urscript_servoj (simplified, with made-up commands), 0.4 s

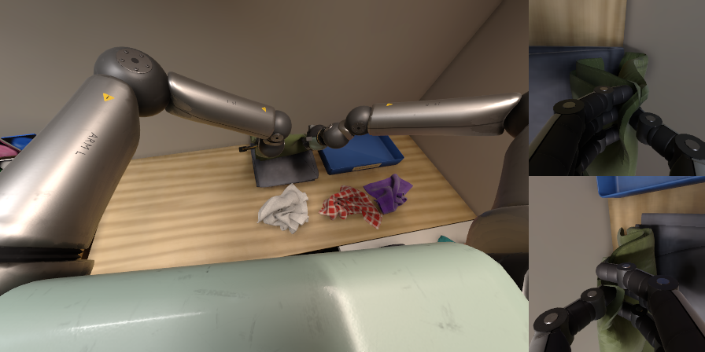R joints 97 51 -123 110 -32 -37 -49, 639 -244 925, 67 5 -74, -74 -5 -67, 3, tips 0 -9 143, 23 -9 141, 0 12 147, -23 3 146. L joints 98 -5 -121 89 -66 -33 10, 621 -42 927, 66 6 -75, 74 6 67, 3, tips 0 18 144, 23 5 144, 0 -3 146, -23 1 144. Torso joints 772. Base. Head -5 58. Camera 125 -8 1484, 52 -4 -85, -9 -100 0
right: servoj([1.6887, 0.8867, -2.1408, 1.9248, -0.5664, -0.6464, -0.8503])
right: rq_move(250)
right: set_thumb([0.000, -0.009, 0.143])
right: set_index([0.023, -0.009, 0.141])
right: set_middle([0.000, 0.012, 0.147])
right: set_ring([-0.023, 0.003, 0.146])
left: servoj([1.7118, -0.0908, -2.1136, 1.5451, -1.1458, -0.5697, 0.1795])
left: rq_move(248)
left: set_thumb([0.000, 0.018, 0.144])
left: set_index([0.023, 0.005, 0.144])
left: set_middle([0.000, -0.003, 0.146])
left: set_ring([-0.023, 0.001, 0.144])
set_torso([0.772])
set_base([0.000, 0.000, 0.0000])
set_head([-0.0863, 1.0139])

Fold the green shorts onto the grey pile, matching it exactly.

right: servoj([1.6492, 0.9141, -2.1677, 1.9623, -0.5048, -0.6913, -0.8870])
right: rq_move(255)
right: set_thumb([0.000, 0.012, 0.131])
right: set_index([0.023, -0.012, 0.140])
right: set_middle([0.000, -0.006, 0.140])
right: set_ring([-0.023, -0.009, 0.140])
left: servoj([1.6815, -0.1183, -2.1423, 1.5759, -1.1596, -0.6092, 0.2520])
left: rq_move(255)
left: set_thumb([0.000, -0.006, 0.132])
left: set_index([0.023, 0.014, 0.139])
left: set_middle([0.000, 0.012, 0.139])
left: set_ring([-0.023, 0.010, 0.139])
set_base([0.000, 0.000, 0.0002])
